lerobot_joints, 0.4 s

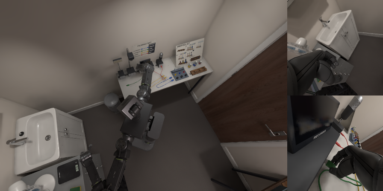R joints 67 82 -123 62 79 -62 135, 211 -718 864, -1 -1 -100, -78 -63 2, 11, tips 12 27 104, 19 51 105, 6 51 105, -9 36 47, -18 35 43. L joints 73 100 -81 135 65 -69 60, 364 383 1073, -18 -7 -98, -92 -33 19, 26, tips 13 -20 104, 20 -59 105, 5 -59 105, -9 -34 56, -18 -33 50. Torso joints 830. Base. Camera -59 173 2239, 12 -37 -92, -94 -33 1
{"right_j1.pos": 67.3, "right_j2.pos": 82.3, "right_j3.pos": -123.3, "right_j4.pos": 62.1, "right_j5.pos": 79.3, "right_j6.pos": -61.5, "right_j7.pos": 135.0, "right_grip.pos": 14, "right_thumb_x.pos": 12.0, "right_thumb_y.pos": 27.3, "right_thumb_z.pos": 104.2, "right_index_x.pos": 19.0, "right_index_y.pos": 51.1, "right_index_z.pos": 105.1, "right_middle_x.pos": 5.8, "right_middle_y.pos": 51.4, "right_middle_z.pos": 104.9, "right_ring_x.pos": -8.8, "right_ring_y.pos": 36.1, "right_ring_z.pos": 47.1, "right_little_x.pos": -18.3, "right_little_y.pos": 34.9, "right_little_z.pos": 42.9, "left_j1.pos": 73.5, "left_j2.pos": 100.0, "left_j3.pos": -80.6, "left_j4.pos": 134.6, "left_j5.pos": 64.8, "left_j6.pos": -69.0, "left_j7.pos": 60.2, "left_grip.pos": 32, "left_thumb_x.pos": 12.6, "left_thumb_y.pos": -20.1, "left_thumb_z.pos": 104.1, "left_index_x.pos": 20.1, "left_index_y.pos": -58.8, "left_index_z.pos": 105.1, "left_middle_x.pos": 5.1, "left_middle_y.pos": -58.8, "left_middle_z.pos": 104.9, "left_ring_x.pos": -8.6, "left_ring_y.pos": -33.9, "left_ring_z.pos": 55.5, "left_little_x.pos": -18.2, "left_little_y.pos": -32.5, "left_little_z.pos": 50.2, "t1.pos": 829.8, "forward.pos": 0.0, "left.pos": 0.0, "turn_left.pos": 0.0}

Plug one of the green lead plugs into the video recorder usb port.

{"right_j1.pos": 67.0, "right_j2.pos": 81.8, "right_j3.pos": -123.2, "right_j4.pos": 61.4, "right_j5.pos": 79.3, "right_j6.pos": -61.3, "right_j7.pos": 136.4, "right_grip.pos": 0, "right_thumb_x.pos": 15.0, "right_thumb_y.pos": 50.9, "right_thumb_z.pos": 94.6, "right_index_x.pos": 17.4, "right_index_y.pos": 38.8, "right_index_z.pos": 100.6, "right_middle_x.pos": 4.8, "right_middle_y.pos": 39.8, "right_middle_z.pos": 99.2, "right_ring_x.pos": -8.6, "right_ring_y.pos": 35.9, "right_ring_z.pos": 46.9, "right_little_x.pos": -18.0, "right_little_y.pos": 34.9, "right_little_z.pos": 42.8, "left_j1.pos": 73.5, "left_j2.pos": 99.9, "left_j3.pos": -80.6, "left_j4.pos": 134.6, "left_j5.pos": 64.8, "left_j6.pos": -69.1, "left_j7.pos": 60.2, "left_grip.pos": 33, "left_thumb_x.pos": 12.6, "left_thumb_y.pos": -19.5, "left_thumb_z.pos": 104.2, "left_index_x.pos": 20.1, "left_index_y.pos": -58.8, "left_index_z.pos": 104.8, "left_middle_x.pos": 5.0, "left_middle_y.pos": -58.7, "left_middle_z.pos": 104.9, "left_ring_x.pos": -8.6, "left_ring_y.pos": -33.9, "left_ring_z.pos": 55.5, "left_little_x.pos": -18.0, "left_little_y.pos": -32.5, "left_little_z.pos": 50.3, "t1.pos": 829.8, "forward.pos": -0.1, "left.pos": -0.1, "turn_left.pos": 0.0}
